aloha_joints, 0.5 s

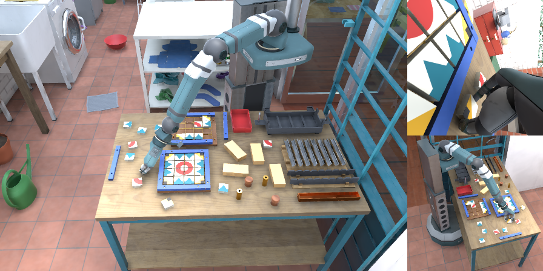R joints 68 86 57 -10 -43, 324 -679 15, -28 -41 -87, 82 -57 1, 23, tips 15 19 124, 15 70 125, 7 43 73. Torso joints 818. Base. Camera 1234 -684 1067, -69 21 -70, 29 96 0
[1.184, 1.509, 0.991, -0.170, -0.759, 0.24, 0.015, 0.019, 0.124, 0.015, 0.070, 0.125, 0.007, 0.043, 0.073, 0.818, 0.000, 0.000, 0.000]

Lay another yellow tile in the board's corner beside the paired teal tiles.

[1.231, 1.540, 0.839, 0.106, -0.094, 0.08, 0.016, 0.027, 0.123, 0.016, 0.063, 0.124, 0.007, 0.043, 0.069, 0.818, 0.000, 0.000, 0.000]
